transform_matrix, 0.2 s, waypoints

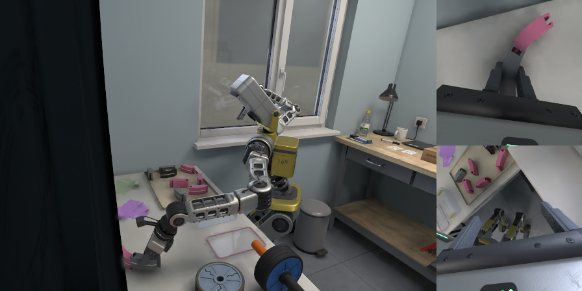R 240 -267 330, 38 40 -83, 37 -89 -26, 110. L 301 723 47, 49 14 -86, 25 -97 -1, 26. Base. Camera -124 1368 705, 27 -91 -32, -95 -31 6
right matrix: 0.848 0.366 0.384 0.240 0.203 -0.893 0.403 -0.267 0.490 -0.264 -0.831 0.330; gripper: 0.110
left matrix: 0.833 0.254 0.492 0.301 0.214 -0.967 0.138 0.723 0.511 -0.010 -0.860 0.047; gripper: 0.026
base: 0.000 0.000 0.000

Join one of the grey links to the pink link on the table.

right matrix: 0.848 0.366 0.384 0.240 0.203 -0.892 0.403 -0.267 0.490 -0.264 -0.831 0.330
left matrix: 0.834 0.254 0.489 0.301 0.213 -0.967 0.139 0.723 0.509 -0.011 -0.861 0.034; gripper: 0.016
